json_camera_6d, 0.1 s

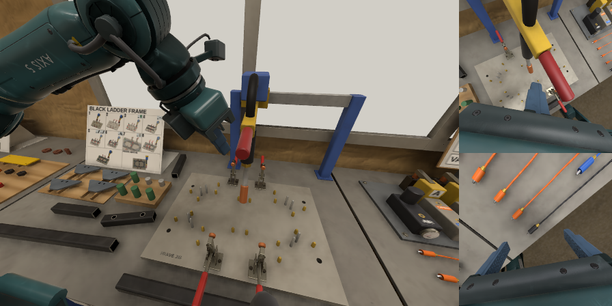R 518 342 193, 0 84 55, 76 36 -55, 110. L -13 -11 296, 39 57 73, 63 42 -66, 0. Base. Camera 465, 0 -84 -54
{"right": {"position": [0.518, 0.342, 0.193], "rotation": [0.652, -0.419, 0.632, 0.758, 0.356, -0.546], "gripper": 0.110}, "left": {"position": [-0.013, -0.011, 0.296], "rotation": [0.675, -0.712, 0.194, 0.628, 0.416, -0.657], "gripper": 0.000}, "base": [0.000, 0.000, 0.000]}

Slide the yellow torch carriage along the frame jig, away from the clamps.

{"right": {"position": [0.517, 0.342, 0.193], "rotation": [0.652, -0.420, 0.632, 0.758, 0.356, -0.546], "gripper": 0.110}, "left": {"position": [0.009, -0.013, 0.295], "rotation": [0.673, -0.714, 0.192, 0.628, 0.416, -0.658], "gripper": 0.000}, "base": [0.000, 0.000, 0.000]}
